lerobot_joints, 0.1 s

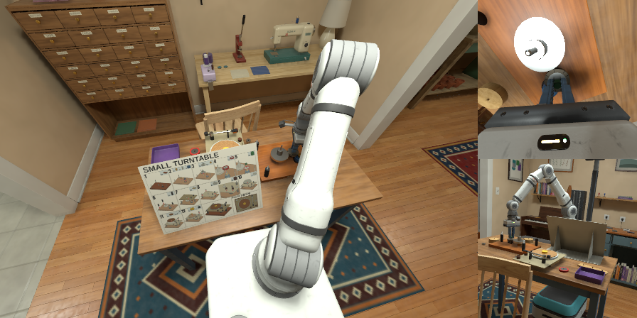R joints 27 38 105 0 37 -100, 531 -243 885, 0 0 -100, 96 -29 0, 14. Torso joints 518. Base. Head -11 51. Camera -2 136 1546, 61 -11 -78, -18 -98 0
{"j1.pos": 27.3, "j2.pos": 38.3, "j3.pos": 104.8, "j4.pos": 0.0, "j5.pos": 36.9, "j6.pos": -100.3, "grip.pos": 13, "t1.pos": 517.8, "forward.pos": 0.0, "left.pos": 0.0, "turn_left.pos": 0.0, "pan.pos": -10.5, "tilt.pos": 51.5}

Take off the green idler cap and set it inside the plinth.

{"j1.pos": 27.3, "j2.pos": 37.5, "j3.pos": 104.7, "j4.pos": 0.0, "j5.pos": 37.7, "j6.pos": -100.3, "grip.pos": 7, "t1.pos": 517.8, "forward.pos": 0.1, "left.pos": 0.0, "turn_left.pos": 0.0, "pan.pos": -10.5, "tilt.pos": 51.5}
